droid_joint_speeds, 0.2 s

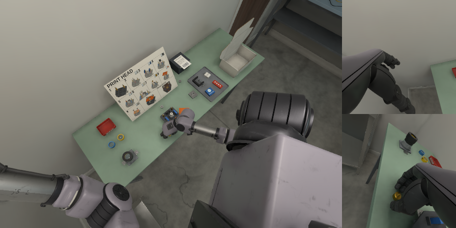R joints -26 11 104 39 -53 -53, 279 -250 865, 0 0 -100, 73 69 0, 30, tips 15 24 125, 23 70 126, 5 70 125, -11 40 66, -27 37 59. L joints 49 -22 96 -23 -107 -2, 607 140 1349, 0 0 -100, -100 0 0, 96, tips 15 12 123, 26 -105 124, 5 -106 125, -16 -106 122, -40 -102 103. Torso joints 756. Base. Head -66 68. Camera 183 -52 1764, 15 -34 -93, -92 -40 0

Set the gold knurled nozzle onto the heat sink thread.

[0.00, 0.00, 0.00, 0.00, 0.00, 0.00, 0.80, 0.000, 0.021, 0.000, -0.005, -0.020, 0.000, 0.000, -0.019, 0.000, 0.000, 0.000, 0.000, 0.000, 0.000, 0.000, 0.00, 0.00, 0.00, 0.00, 0.00, 0.00, 0.00, 0.000, 0.000, 0.000, 0.000, 0.000, 0.000, 0.000, 0.000, 0.000, 0.000, 0.000, 0.000, 0.000, 0.000, 0.000, 0.000, 0.000, 0.000, 0.00, 0.00, 0.00]
